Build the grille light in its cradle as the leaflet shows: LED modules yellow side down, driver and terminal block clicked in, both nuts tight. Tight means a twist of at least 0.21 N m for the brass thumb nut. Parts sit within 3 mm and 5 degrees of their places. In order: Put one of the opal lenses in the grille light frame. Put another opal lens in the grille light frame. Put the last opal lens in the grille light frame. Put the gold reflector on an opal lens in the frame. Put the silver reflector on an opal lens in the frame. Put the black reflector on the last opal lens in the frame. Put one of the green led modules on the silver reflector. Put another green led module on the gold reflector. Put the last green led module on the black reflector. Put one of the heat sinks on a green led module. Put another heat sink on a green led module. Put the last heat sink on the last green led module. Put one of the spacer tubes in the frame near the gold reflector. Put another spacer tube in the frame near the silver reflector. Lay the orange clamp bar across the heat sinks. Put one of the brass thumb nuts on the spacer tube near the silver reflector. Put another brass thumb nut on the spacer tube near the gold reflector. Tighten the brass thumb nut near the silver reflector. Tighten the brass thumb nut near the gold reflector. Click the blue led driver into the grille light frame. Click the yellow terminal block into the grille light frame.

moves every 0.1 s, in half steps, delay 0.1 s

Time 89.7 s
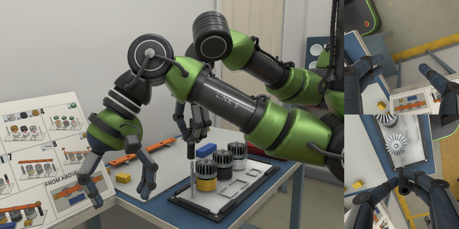C514 R507550409500600500560500420008t500488645i512512646m488513646e593528421 L474560363500600500409500459062t500540645i512461646m488461646e569539354

hold
hold
R500504497
hold
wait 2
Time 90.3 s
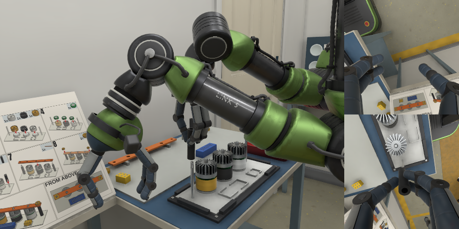C514 R507551409500600500560500420008t500488645i512512646m488513646e593528421 L474560363500600500409500459062t500540645i512461646m488461646e569539354

hold
R501504498497500498500
R503508500493500495500
R501512498493500495500
R501514498
R501516498
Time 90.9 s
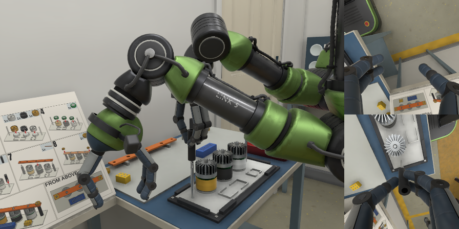C514 R507552409502600497560497420008t500488645i512512646m488513646e593528422 L474560363500600500409500459062t500540645i512461646m488461646e569539354

R502516497
R501512496
hold
R500504497
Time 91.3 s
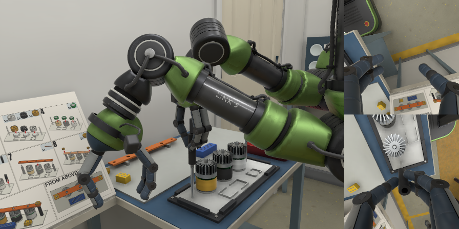C514 R507554409502600497560496420008t500488645i512512646m488513646e594528422 L474560363500600500409500459062t500540645i512461646m488461646e569539354

hold
hold
R502506497
R502528497
R501554496
